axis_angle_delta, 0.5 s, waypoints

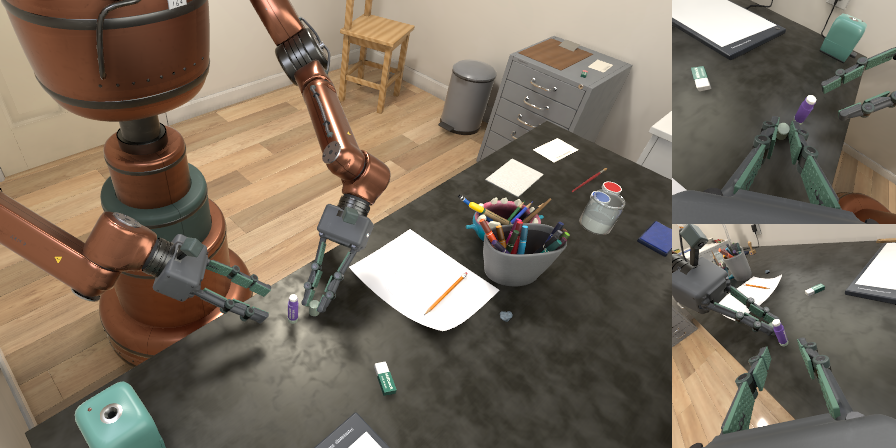R 655 -97 61, 54 63 -56, 76 -65 0, 50. L 706 7 33, 29 -71 -64, -93 -38 0, 20. Camera 1145 -412 786, -51 53 -67, 67 74 7

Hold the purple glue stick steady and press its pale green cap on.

right position: 0.3 0.4 -0.2
left position: 0.0 0.1 3.3; rotation: 0.00 0.09 1.00 1.0; gripper: 0.0
